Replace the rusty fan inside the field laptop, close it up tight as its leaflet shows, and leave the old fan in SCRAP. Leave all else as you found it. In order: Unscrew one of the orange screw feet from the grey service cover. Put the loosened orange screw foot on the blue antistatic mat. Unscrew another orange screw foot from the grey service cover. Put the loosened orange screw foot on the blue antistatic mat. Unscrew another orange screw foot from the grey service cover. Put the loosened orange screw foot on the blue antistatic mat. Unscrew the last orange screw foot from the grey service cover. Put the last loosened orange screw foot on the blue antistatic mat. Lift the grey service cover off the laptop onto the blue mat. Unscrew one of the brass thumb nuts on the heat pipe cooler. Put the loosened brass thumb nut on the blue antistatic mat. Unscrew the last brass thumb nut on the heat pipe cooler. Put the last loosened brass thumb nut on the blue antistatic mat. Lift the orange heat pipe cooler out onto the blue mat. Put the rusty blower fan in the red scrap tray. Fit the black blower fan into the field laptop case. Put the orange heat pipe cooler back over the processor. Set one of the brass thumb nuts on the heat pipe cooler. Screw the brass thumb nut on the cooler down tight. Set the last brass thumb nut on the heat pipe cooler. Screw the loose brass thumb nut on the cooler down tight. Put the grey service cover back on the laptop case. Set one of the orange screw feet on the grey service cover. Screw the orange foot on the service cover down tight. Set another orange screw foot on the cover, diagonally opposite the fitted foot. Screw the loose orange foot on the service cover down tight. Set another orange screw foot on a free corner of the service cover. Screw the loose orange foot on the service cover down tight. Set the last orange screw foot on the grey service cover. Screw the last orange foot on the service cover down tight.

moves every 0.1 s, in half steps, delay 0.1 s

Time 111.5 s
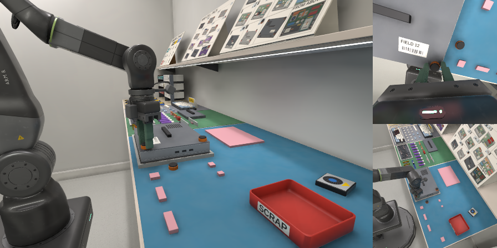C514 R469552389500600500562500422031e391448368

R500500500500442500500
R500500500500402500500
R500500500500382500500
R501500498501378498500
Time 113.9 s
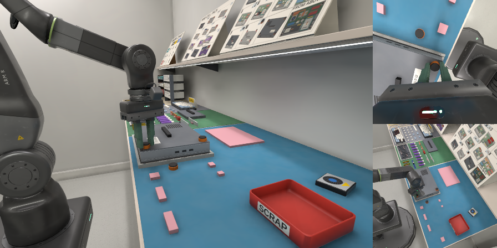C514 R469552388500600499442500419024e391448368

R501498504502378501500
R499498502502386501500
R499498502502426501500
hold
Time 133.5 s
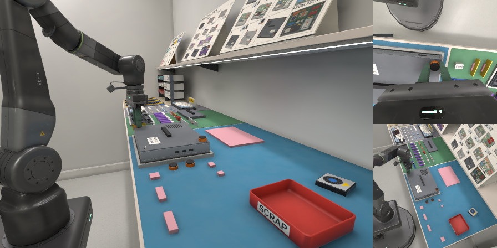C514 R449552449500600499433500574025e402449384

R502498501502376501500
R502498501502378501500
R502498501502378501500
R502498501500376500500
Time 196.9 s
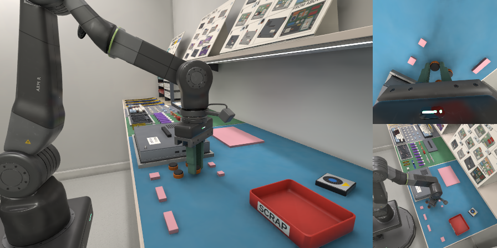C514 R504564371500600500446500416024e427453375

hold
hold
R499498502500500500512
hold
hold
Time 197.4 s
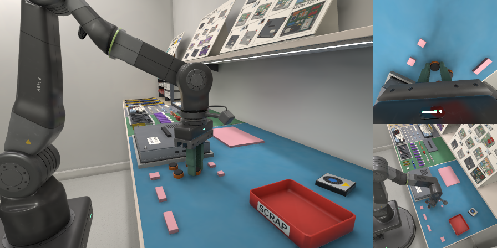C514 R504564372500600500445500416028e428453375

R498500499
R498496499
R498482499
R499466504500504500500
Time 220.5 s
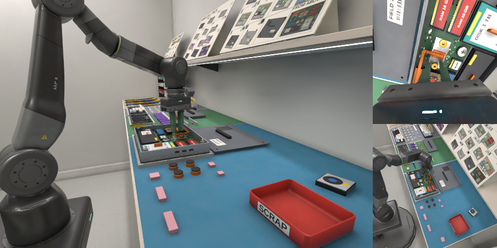C514 R489555438500600500412500452023e420454394

R498500499500622500500
R499500497500622500500
R498498499500622500500
R500500500500622500500
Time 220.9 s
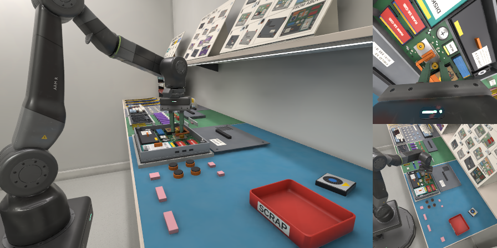C514 R489556438500600500408500538023e420454394

R500498500500622500500
R499498497500622500500
R499498497500622500500
R499500497500622500500
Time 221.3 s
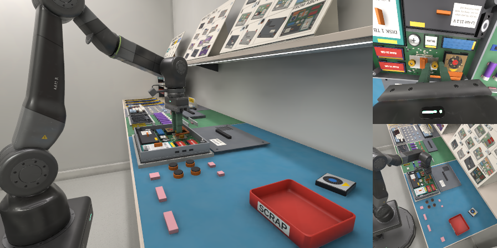C514 R489556438500600500472500596023e420454394

R500500500500622500500
R498498499500622500500
R498498499502622501500
R499498497501622498500
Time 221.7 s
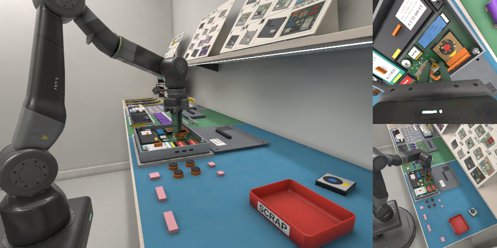C514 R489556438500600500558500582023e420454394

R499500497500622500500
R498500499500622500500
R500498500500622500500
R500498500500622500500
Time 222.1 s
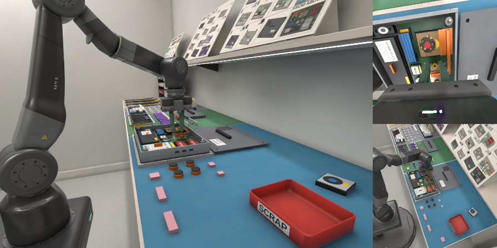C514 R489556438500600500600500506023e420454394

R499500497500614500500
R499500497500572500500
R498498499501526498500
R498498499501504498500
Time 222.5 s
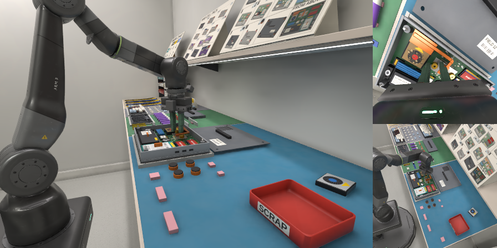C514 R489556438500600500583500444023e420454394

hold
R501498498500498500490
R501498498500494500500
R500500500500480500500
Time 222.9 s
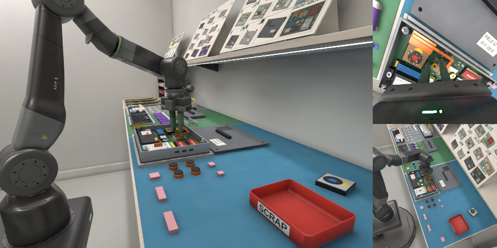C514 R489556438500600500583500444023e420454394

R501500498500442500500
R501500498500402500500
R501500498500382500500
R501500498500378500500
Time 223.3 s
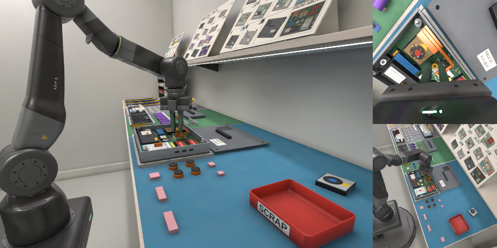C514 R489556438500600500600500491017e420454394

R499500497500378500500
R499500497500376500500
R499500497500376500500
R501500498500378500500
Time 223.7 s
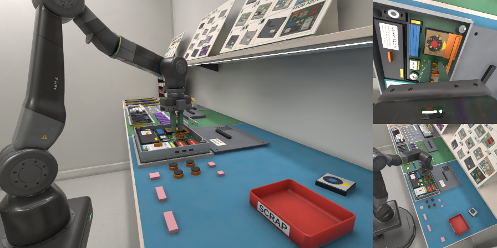C514 R489556438500600500568500573017e420454394

R501500498500378500500
R501498498500378500500
R501498498500378500500
R501498498500378500500
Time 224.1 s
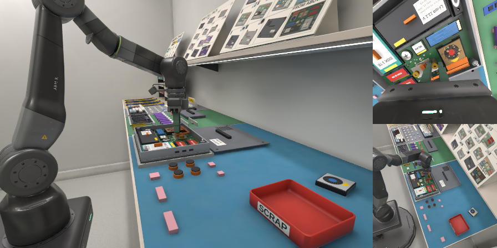C514 R489556438500600500486500599017e420454394

R501498498500378500500
R501498498501378498500
R501498498501378498500
R501498498500378500500
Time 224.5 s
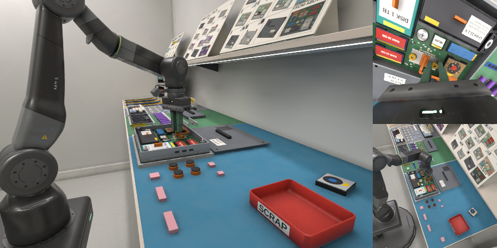C514 R489555438500600500414500551017e420454394

R501498498500378500500
R499498497500378500500
R499498497500378500500
R499498497500378500500
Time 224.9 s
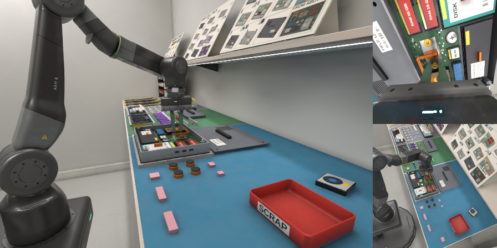C514 R489555438500600500406500465017e420454394

R499498497500378500500
R499498497500378500500
R499498497500378500500
R499498497500378500500
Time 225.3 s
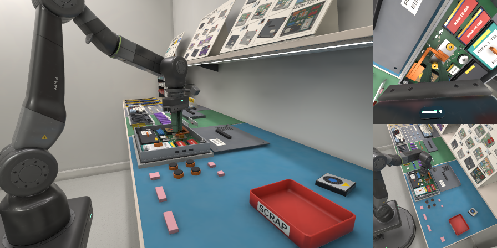C514 R489555438500600500469500405017e420454394

R499498497500378500500
R499498497500386500500
R499498497500428500500
R499498497500472500500
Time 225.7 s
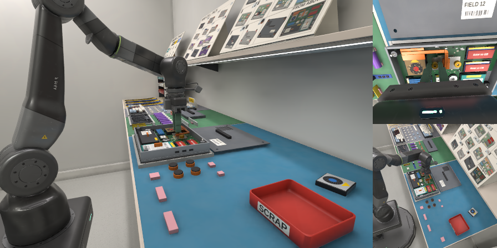C514 R489555438500600500550500413017e420454394

hold
hold
R499498497500508500510
R499498497500522500506
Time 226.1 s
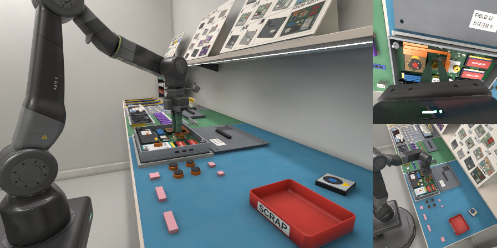C514 R489555438500600500554500416017e420454394

R499498497500560500500
R499498497500598500500
R500500500500616500500
R500500500500620500500
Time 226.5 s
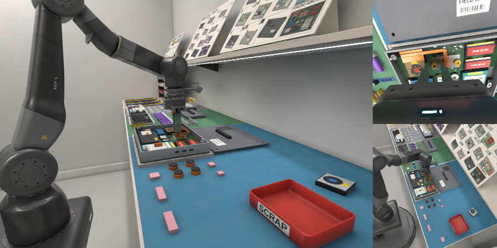C514 R489555438500600500505500400022e420454394

R498500499500622500500
R498500499500622500500
R498500499500622500500
R499500497500622500500
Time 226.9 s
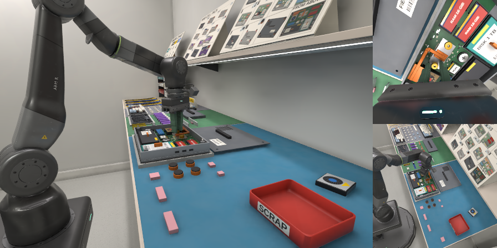C514 R489556438500600500425500433023e420454394

R499500497500622500500
R500500500500622500500
R500498500500622500500
R498498499500622500500
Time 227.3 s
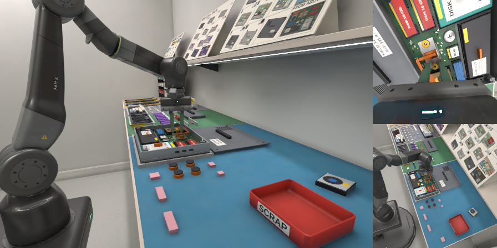C514 R489556438500600500401500517023e420454394

R499498497500622500500
R499500497500622500500
R500498500500622500500
R500498500500622500500
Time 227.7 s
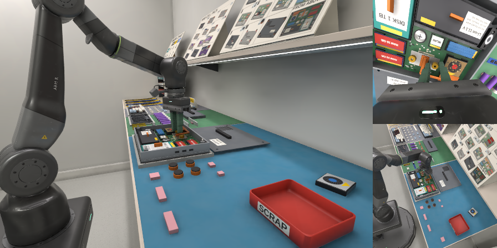C514 R489556438500600500452500588023e420454394

R498500499500622500500
R499500497500622500500
R499498497500622500500
R499498497500622500500
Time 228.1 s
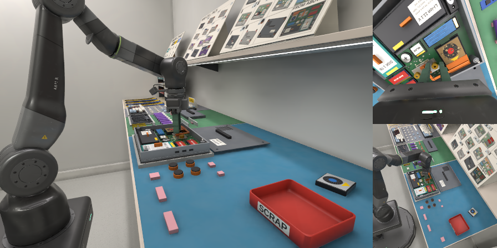C514 R489556438500600500538500592023e420454394

R498498499500622500500
R498500499500622500500
R500500500500622500500
R501498498500622500500
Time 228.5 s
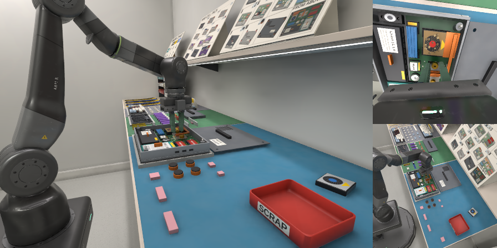C514 R489556438500600500596500528023e420454394

R499498497501622498500
R498498499501614498500
R498498499500572500500
R500500500500528500500
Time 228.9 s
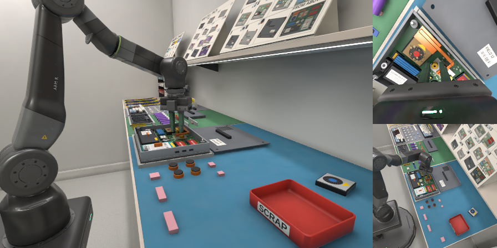C514 R489556438500600500585500448023e420454394

hold
hold
R499498497500492500490
R499498497500478500500
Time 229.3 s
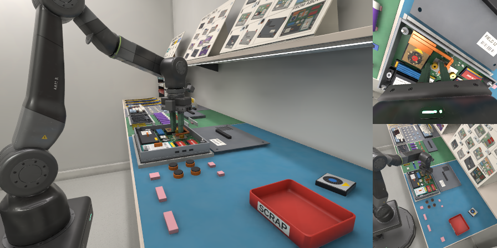C514 R489556438500600500583500444023e420454394

R498498499500440500500
R500498500500402500500
R500498500500382500500
R500498500500378500500
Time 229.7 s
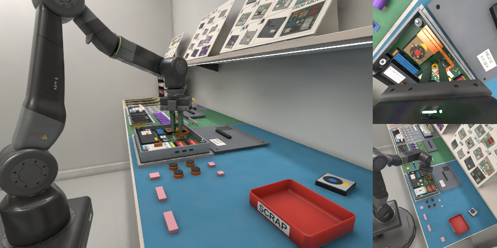C514 R489556438500600500600500492017e420454394

R498498499500378500500
R498498499500378500500
R498498499502378501500
R499498497502378501500
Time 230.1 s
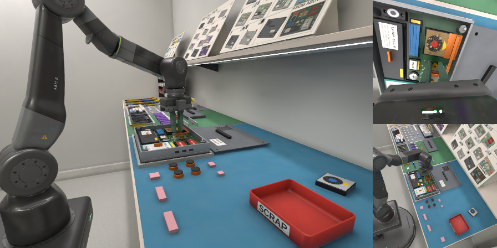C514 R489556438500600500568500573017e420454394

R499498497500378500500
R499498497500378500500
R498498499500378500500
R498498499500378500500
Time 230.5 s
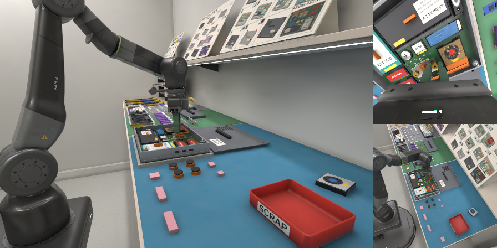C514 R489556438500600500486500599017e420454394

R499498497500378500500
R499498497500378500500
R499498497500378500500
R499498497500378500500
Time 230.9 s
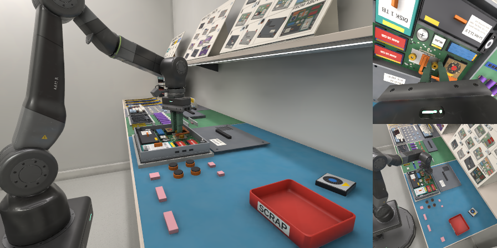C514 R489556438500600500414500551017e420454394

R499498497500378500500
R499498497500378500500
R499498497500378500500
R499498497500378500500
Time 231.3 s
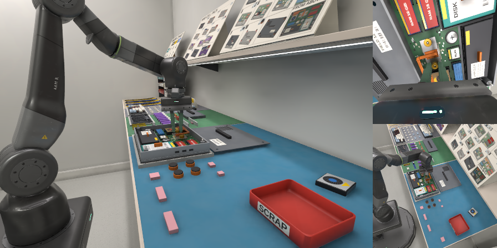C514 R489556438500600500406500465017e420454394

R499498497500378500500
R499498497500378500500
R501498498500378500500
R501498498500378500500
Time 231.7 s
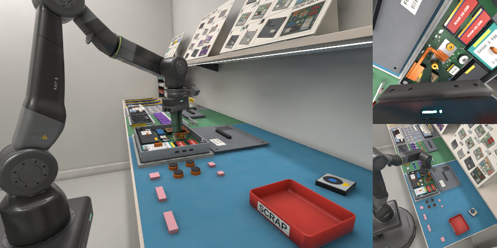C514 R489556438500600500469500405017e420454394

R501498498500378500500
R501498498500386500500
R501498498500428500500
R501498498502472501500
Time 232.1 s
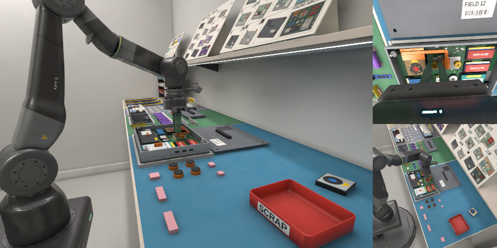C514 R489556438500600500550500413017e420454394

hold
hold
R501498498501508498510
R501498498499520497506
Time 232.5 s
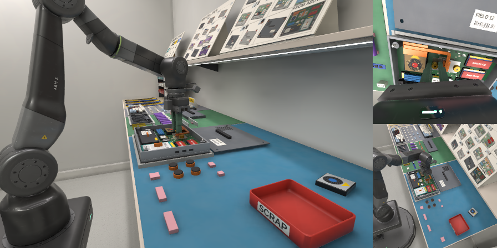C514 R489556438499600500554501416017e420454394

R501498498498560499500
R501498498500600500500
R501498498501618498500
R498498499501622498500
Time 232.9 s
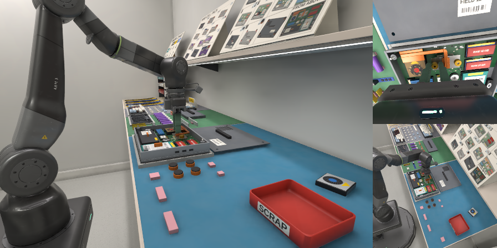C514 R489556438500600500506500400022e420454394

R498498499500622500500
R498500499500622500500
R498500499500622500500
R498500499500622500500
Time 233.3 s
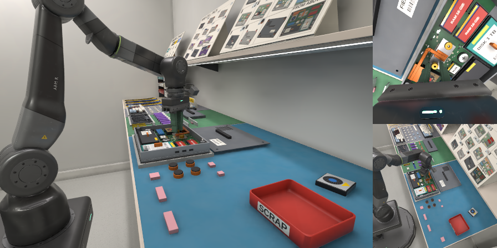C514 R489556438500600500426500433023e420454394

R501498498500622500500
R501500498500622500500
R498500499500622500500
R498500499500622500500
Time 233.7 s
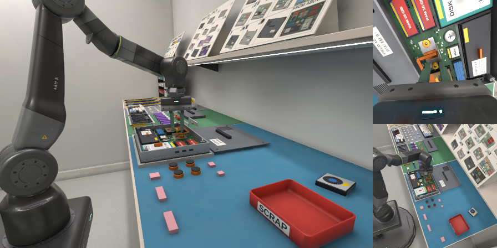C514 R489556438500600500401500516023e420454394

R498498499500622500500
R499498497500622500500
R499498497501622498500
R499498497501622498500
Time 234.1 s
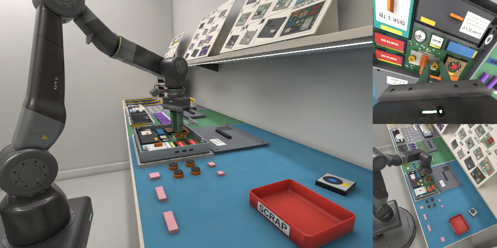C514 R489556438500600500451500587023e420454394

R498498499500622500500
R500500500502622501500
R500500500502622501500
R499498497500622500500
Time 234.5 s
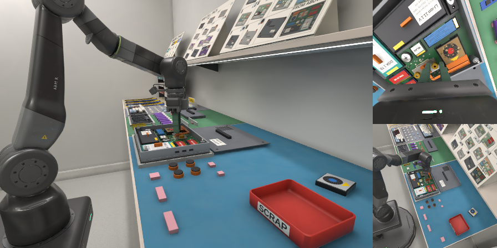C514 R489556438500600500538500593023e420454394

R499498497500622500500
R498500499500614500500
R498500499500572500500
R500498500500528500500
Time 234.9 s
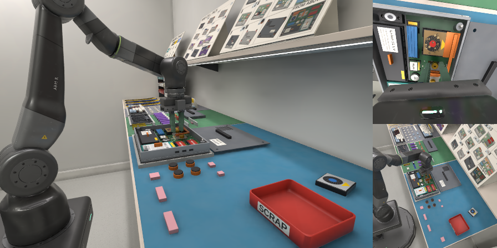C514 R489556438500600500594500534023e420454394

hold
hold
R499500497501492498490
R499500497501480498500
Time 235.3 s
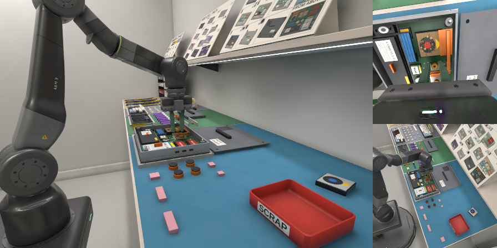C514 R489556438500600500596500530023e420454394

R498498499500442500500
R498498499500402500500
R498498499500382500500
R498498499500378500500
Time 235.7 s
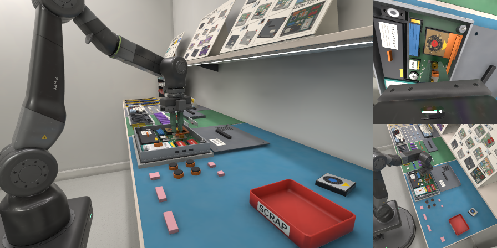C514 R489556438500600500569500573017e420454394

R498498499500378500500
R498498499500378500500
R498498499500378500500
R499498497498378499500
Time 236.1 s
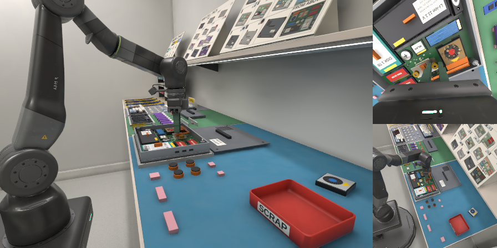C514 R489556438500600500486500599017e420454394

R499498497498378499500
R499498497500378500500
R499498497500378500500
R499498497498378499500
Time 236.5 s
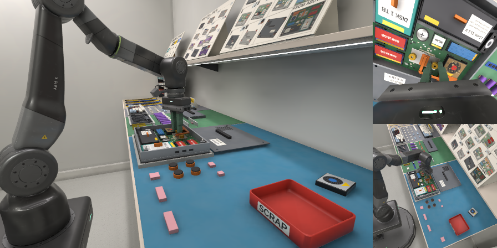C514 R489556438500600501414500551017e420454394

R499498497498378499500
R499498497500378500500
R499498497500378500500
R499498497500378500500
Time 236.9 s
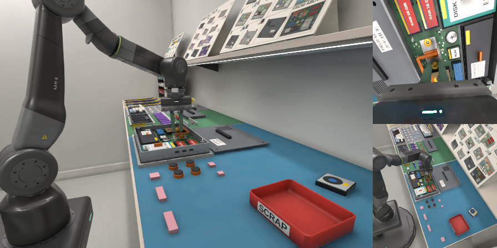C514 R489556438500600500406500465017e420454394

R501498498500378500500
R501498498500378500500
R501498498501378498500
R501496498501378498500
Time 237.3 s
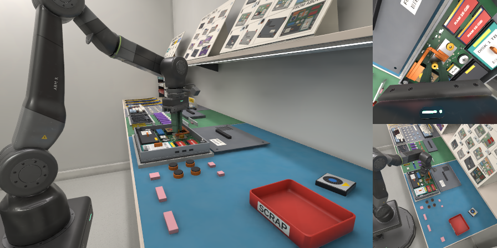C514 R489556438499600500469500405017e420454394

R501496498501378498500
R501496498500386500500
R501496498500428500500
R500498500500472500500
